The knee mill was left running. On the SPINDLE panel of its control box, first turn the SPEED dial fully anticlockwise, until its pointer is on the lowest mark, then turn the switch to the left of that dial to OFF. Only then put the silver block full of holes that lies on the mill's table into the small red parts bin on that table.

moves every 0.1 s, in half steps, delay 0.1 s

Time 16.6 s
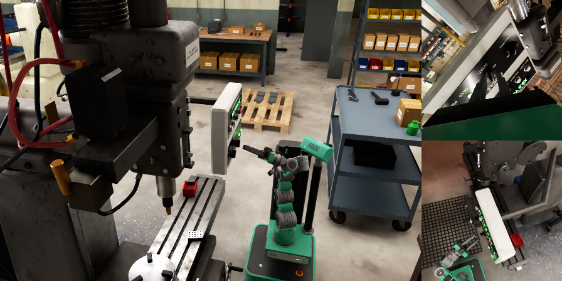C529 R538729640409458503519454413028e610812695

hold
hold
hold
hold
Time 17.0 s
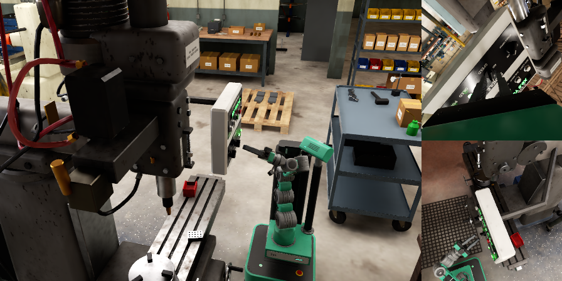C529 R538729640409458503519454413028e610812695

hold
hold
hold
hold
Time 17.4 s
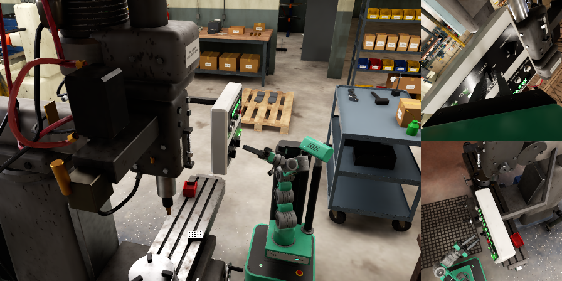C529 R538729640409458503519454413028e610812695

hold
hold
hold
R494496503500506498500
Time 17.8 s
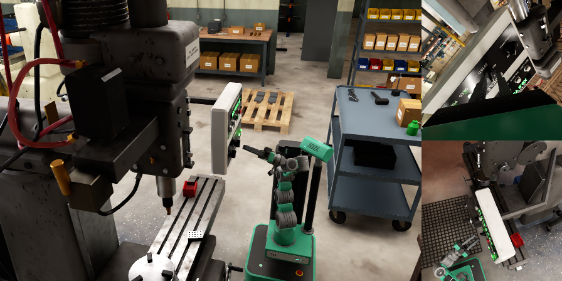C529 R538729640409458503519454413028e610812695

R487490505500510496500
R481486506499512494500
R477484509497510494500
R474486505500508496500
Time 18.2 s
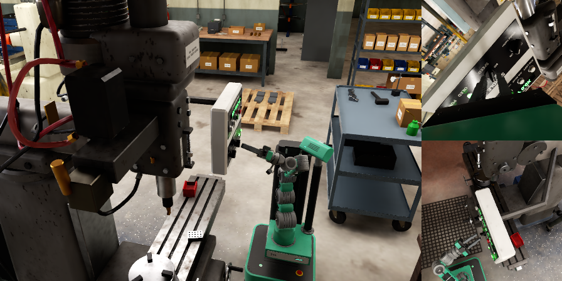C529 R535727641409461509511453412028e612810690

R476488505500504498500
R482492504
R490494503500500500497
R494498501
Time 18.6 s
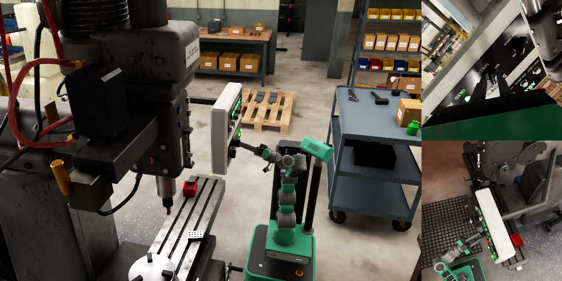C529 R530725642408462512508453412028e614809685

hold
hold
R500500500500500500497
R500500500500500500497
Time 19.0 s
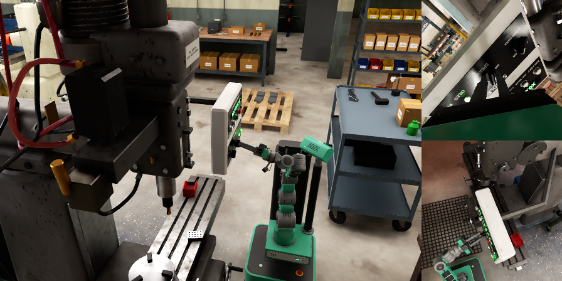C529 R530725642408462512509453412023e614809685

R500500500500500500497
R500500500500500500497
R500500500500500500497
R500500500500500500497
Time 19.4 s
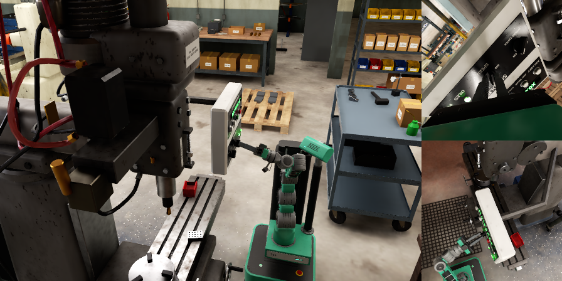C529 R530725642408462511509453412017e614809685

R500500502500500500497
R500500502500500500497
hold
hold
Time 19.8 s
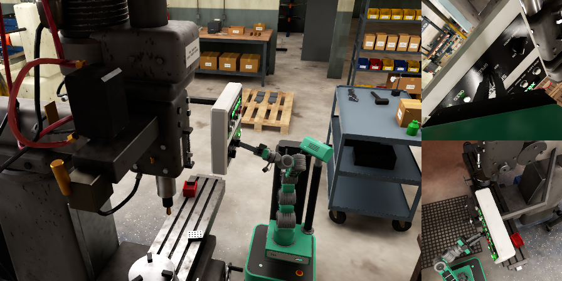C529 R530725642408462511509453412016e614809685

R500500502502502500500
R500500502512506497500
R500500502526512495500
R500500502542518494497
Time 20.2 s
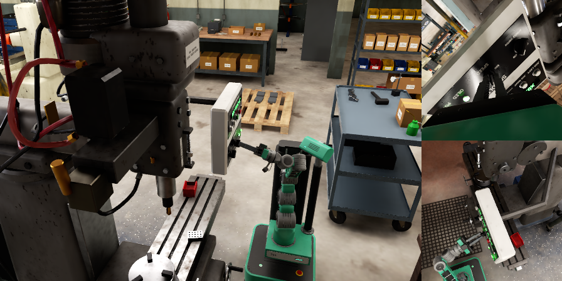C529 R530725642408463512506458409015e614809684

R498500502553522492500
R498500502561526491497
R496500502569528491497
R496500500571528490497
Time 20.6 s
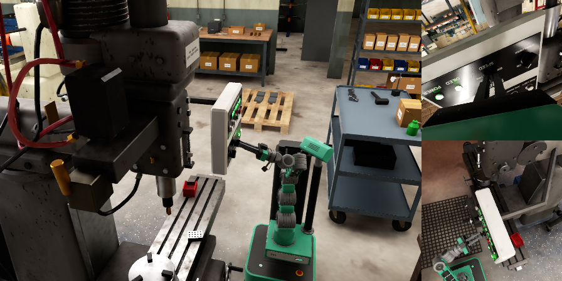C529 R531725641408463512489495401013e614809683

R496500500571528490497
R494500503571528490500
R494500501573526488497
R496500500573526488500
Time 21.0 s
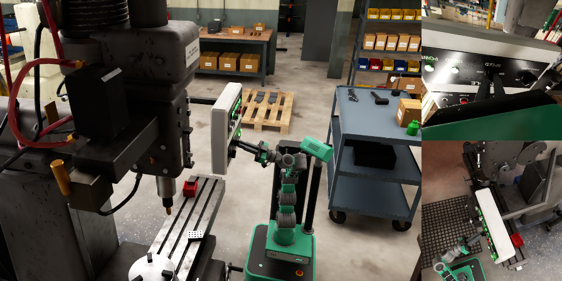C529 R531725641408464511472544415012e614809684

R496500500573528490507
R496500500573528490500
R496502500573528490500
R496502500574528492507
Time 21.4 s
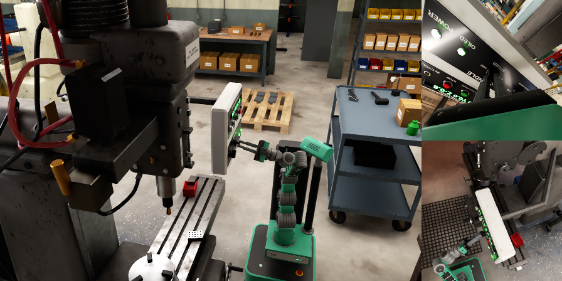C529 R530725641406466507467582453014e614809684

R496502502572528492500
R496502502565524491500
R496502502556522494507
R496502502542516498500
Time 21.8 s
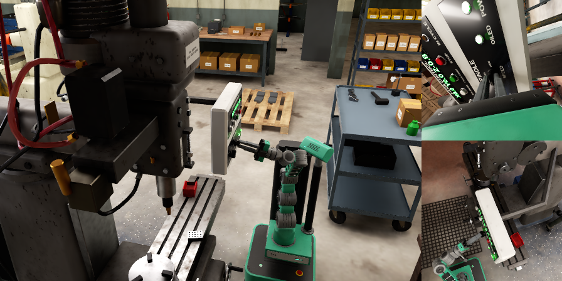C529 R530725641405468506468595501015e614808684

R496502502530512497512
hold
R500500498508502499500
hold
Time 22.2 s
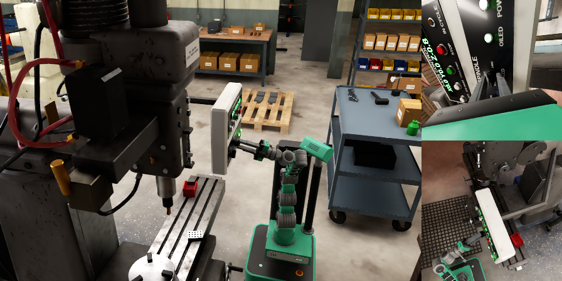C529 R530725642405469507470594519027e614808683

R502500500502500502500
R510504497503500506500
R520508498503500508500
R530514497503498512500
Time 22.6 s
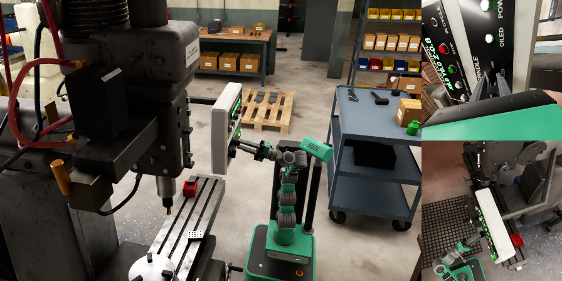C529 R531726642406466507468592521027e614809685

R532514495505498513500
R518508484511500509500
R503498468518504502500
R493494449528510497500
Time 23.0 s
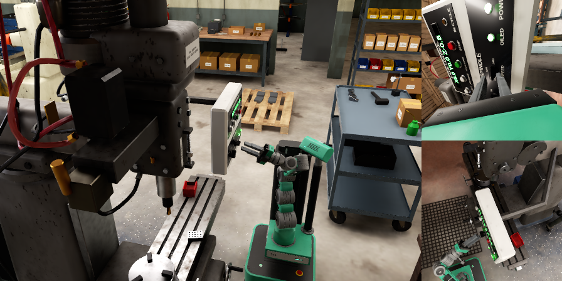C529 R536728639409459504462588526027e612810692

R489494437534514496500
R486496429538520498500
R482500429538522498500
R483504431536524498500
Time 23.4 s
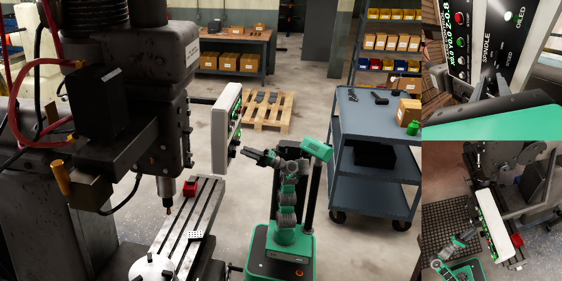C529 R534726626409460505468580551027e613808681

R484508443532524499500
R487508455526522499500
R489508469518516498500
R494506485508508499500
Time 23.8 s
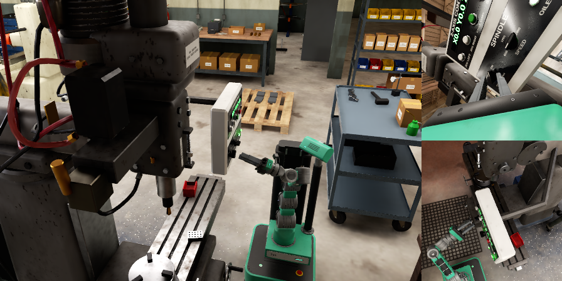C529 R530728615409459511479567572027e613808665

hold
hold
R500500500500500500500
hold
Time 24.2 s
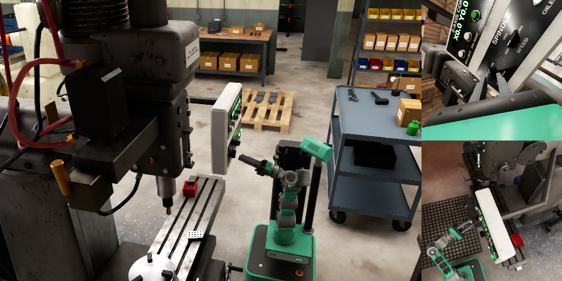C529 R530728614409459512480565573027e613808662

hold
hold
hold
hold
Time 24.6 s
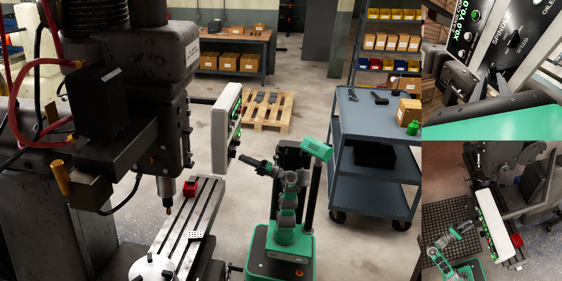C529 R530728614409459512481565573027e613808662

hold
hold
hold
hold
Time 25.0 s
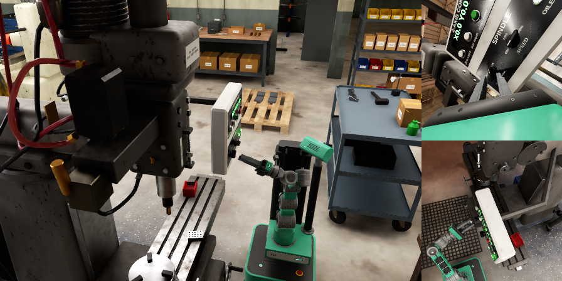C529 R530728614409459512481565573027e613808662

hold
hold
hold
hold
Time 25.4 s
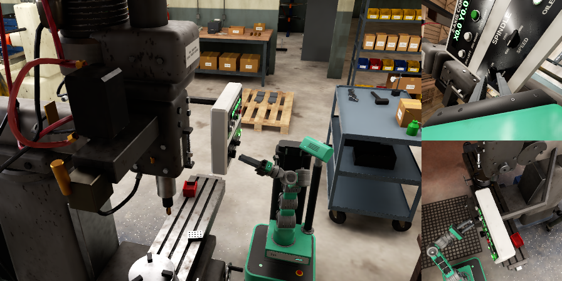C529 R530728614409459512481565573027e613808662

hold
hold
hold
hold
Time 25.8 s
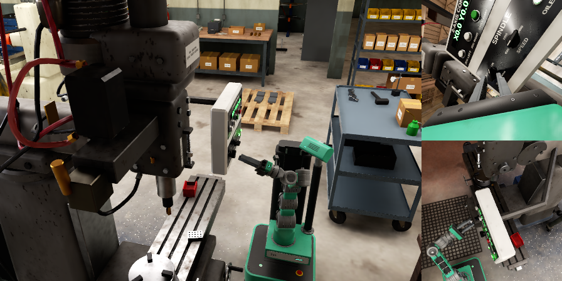C529 R530728614409459512481565573027e613808662

hold
hold
hold
hold
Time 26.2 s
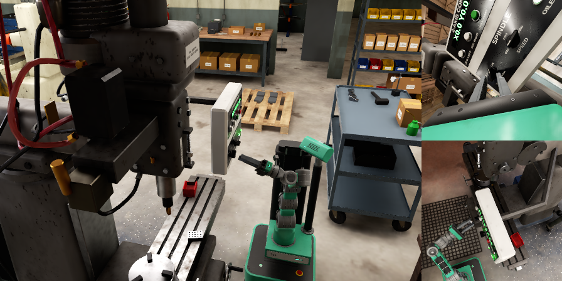C529 R530728614409459512481565573027e613808662

R494494501500502498500
R486490501500506498500
R478490500498506498500
R476488503498506498500
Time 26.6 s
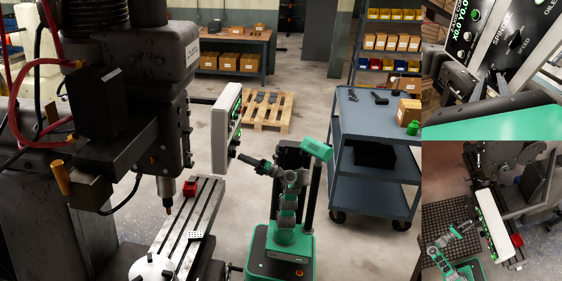C529 R528727614409460514483566574027e613809659

R476486505
R478488502
R484492504
R490496501500500500497
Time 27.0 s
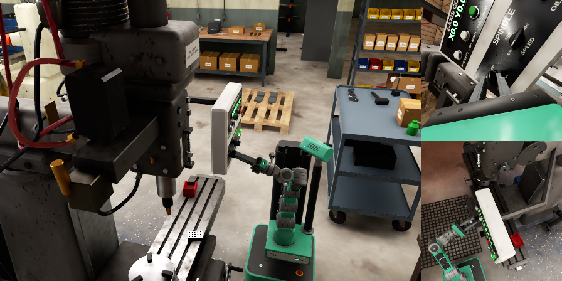C529 R523725615409461517485566573027e611810652

hold
hold
hold
R500500500500500500497
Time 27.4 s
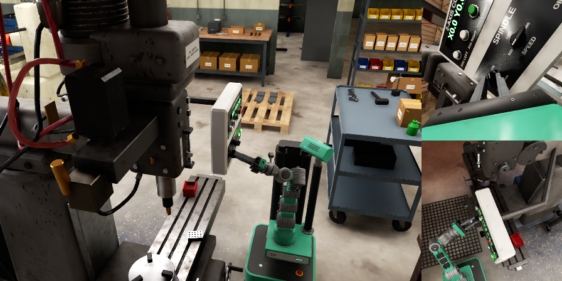C529 R522724615409461517485566573024e610810651

hold
R500500500500500500497
hold
R500498500500500500497
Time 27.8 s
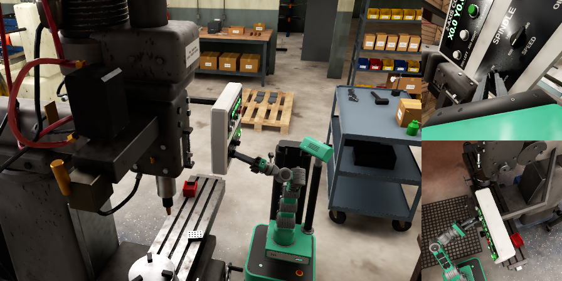C529 R522724615409461517485566573018e610810651

hold
R500500500500500500497
hold
R500500500502502500500
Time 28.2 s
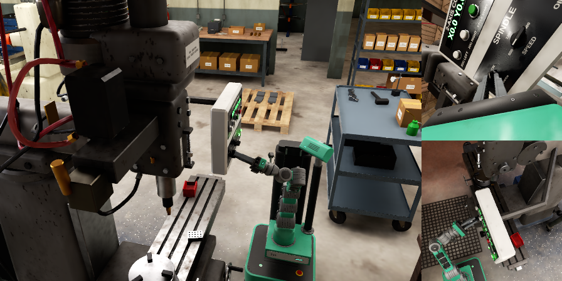C529 R523724615409461517485566573016e610811651

R498500500512506497500
R498500500525510493500
R498500500541516492500
R498498500555520490500
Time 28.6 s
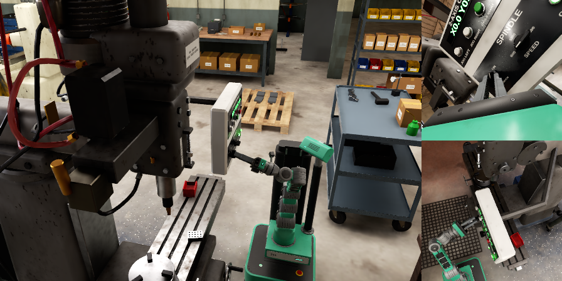C529 R523724615409462516491557581015e610811650

R498498500565522487497
R496498500569524487500
R496498500573524486497
R496498502573522486500
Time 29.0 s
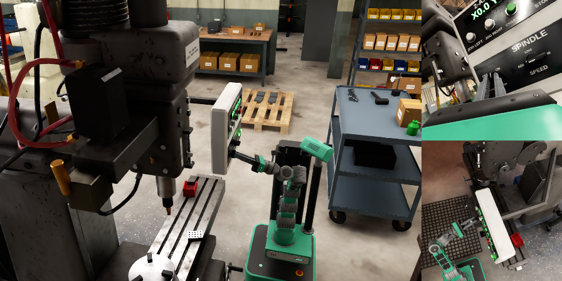C529 R523724614408463513508515598014e611810652

R496498502573520486497
R496498502573518488497
R496498502575518490500
R496498502574516492497
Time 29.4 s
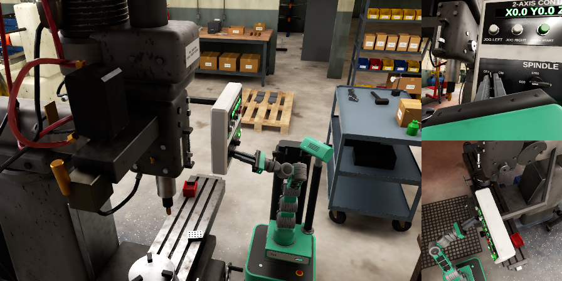C529 R523724614406467507520463591012e611809655

R496498502566514493500
R496498500556512496500
R496498502542508500500
R496498502530506501515
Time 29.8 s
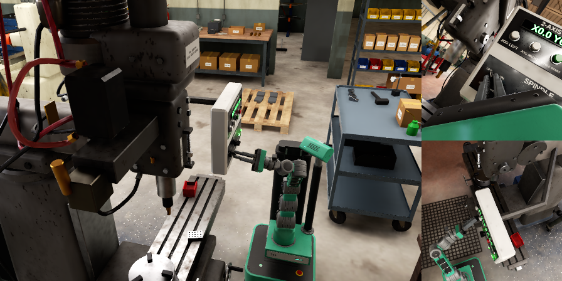C529 R523725614405469501524428565013e612809659

hold
R496500502510504501500
hold
hold
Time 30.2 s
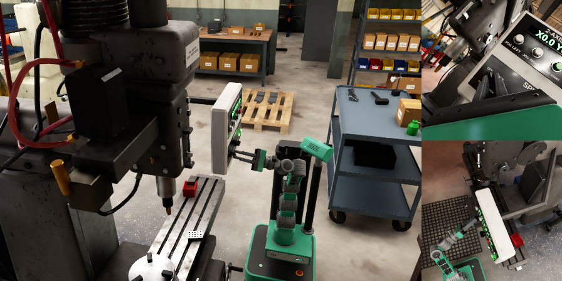C529 R523724614405469500525422558022e612808661

hold
hold
R508502499
R516504500
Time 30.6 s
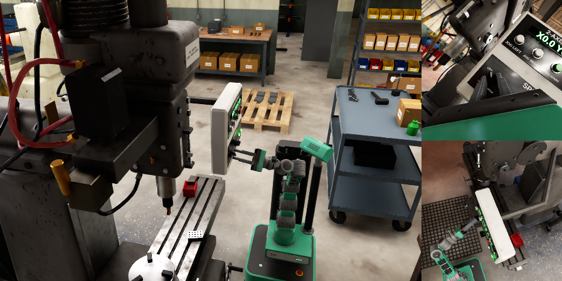C529 R522725614405469500526421556027e612808661

R526508501500498500500
R528510501
R530510501500498500500
R528510499500498500500
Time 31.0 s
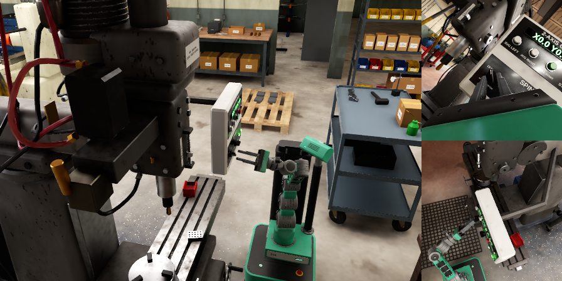C529 R528726615405469499525421556027e613808665

R524508501500498500500
R518506500
R510504499
R504500500
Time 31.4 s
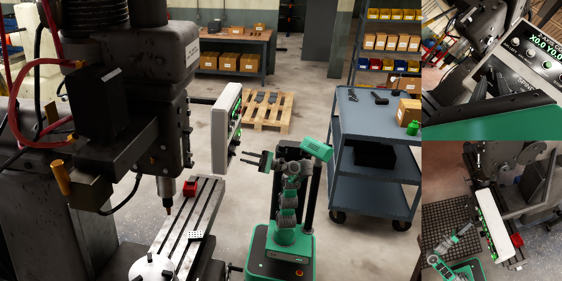C529 R533728615405469498525421556027e614807668

hold
hold
hold
hold
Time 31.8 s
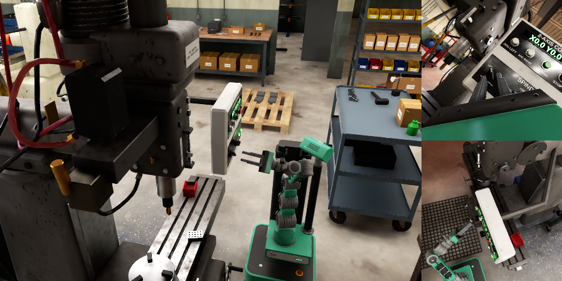C529 R533728615405469498525421556027e614807668

hold
hold
hold
hold
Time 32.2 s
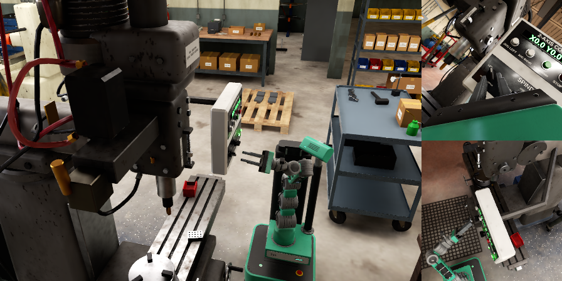C529 R533728615405469498525421556027e614807668

hold
R500498500
R500494500e500492504
R500484500e501484506
R500476500e500474504
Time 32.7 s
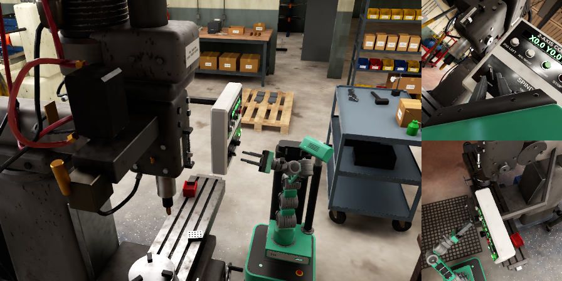C529 R533727615405469498525421556027e614807668

R500468500e500468502
R500460500e500460502
R500452500e500456500
R500444500e499454494
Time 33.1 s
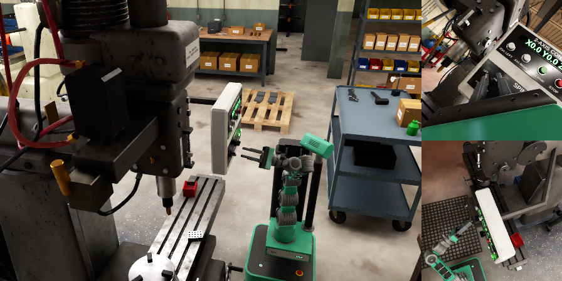C529 R533721615405469498525421556027e614800668

R500440500e501454490
R500444500e499454494
R500452500e500454502
R500456500e501454506
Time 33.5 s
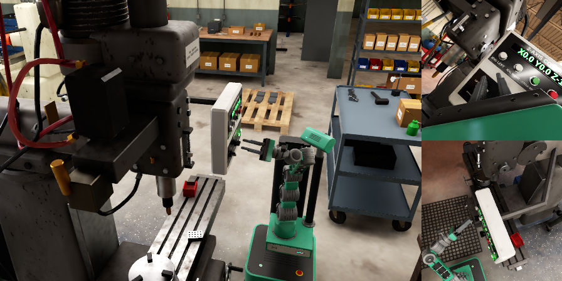C529 R533709615405469498525421556027e614790666

R500452500e500454502
R500452500e500454500
R500456500e500454504
R500456498e500454504
